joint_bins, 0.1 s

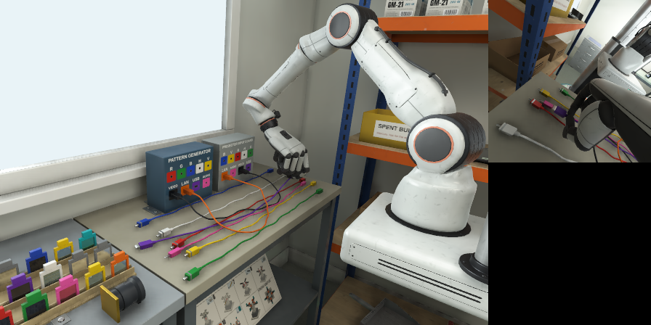R joints 14 43 87 -45 104 139, 515 -192 36, -1 -7 -100, -100 0 1, 0, tips 24 61 155, 26 80 156, 9 64 89, -15 60 80, -31 60 72. Torso joints 486. Base. Camera 6 783 427, 56 -77 -30, -79 -61 6

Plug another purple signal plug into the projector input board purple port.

128 134 121 127 130 127 0 128 128 128 128 128 128 128 128 128 128 128 128 128 128 128 128 128 128 128
